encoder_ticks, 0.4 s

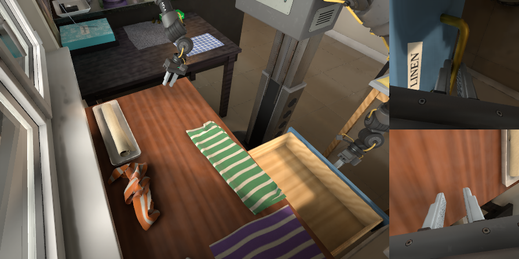R joints 71 39 -131 114 -18 -61 49, 445 -261 911, 53 0 -85, 85 -4 53, 30. L joints -45 34 -36 56 29 22 -41, -34 474 702, 54 -4 -84, -84 5 -55, 12. Torso joints 940. Camera 783 602 1606, -32 -57 -76, -86 51 -1
2852,2492,554,3349,1848,1353,2605,30,1535,2440,1638,2684,2383,2294,1579,12,940

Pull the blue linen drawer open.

2852,2491,554,3350,1847,1351,2605,30,1530,2431,1639,2663,2391,2306,1573,6,940
